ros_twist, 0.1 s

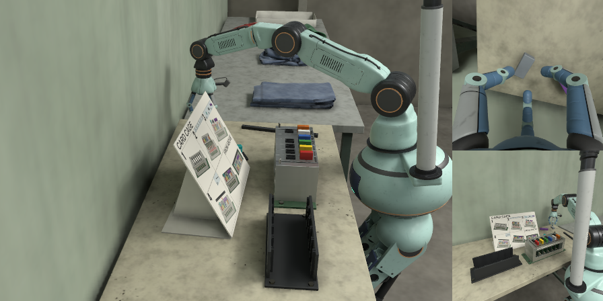R 607 -276 934, -1 0 -100, 21 98 0, 52, tips 0 -34 146, 29 17 146, -30 17 146. Base. Camera 378 1618 1668, 7 -90 -42, -100 -8 1

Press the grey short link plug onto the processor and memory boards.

twist: {linear: {x: 0.004, y: -0.002, z: -0.010}, angular: {x: 0.00, y: 0.00, z: 0.00}}
gripper: {position: 0.052}
thumb: {thumb_x: 0.000, thumb_y: 0.000, thumb_z: 0.000}
index: {index_x: 0.000, index_y: 0.000, index_z: 0.000}
middle: {middle_x: 0.000, middle_y: 0.000, middle_z: 0.000}
cmd_vel: {linear: {x: 0.000, y: 0.000}, angular: {z: 0.00}}
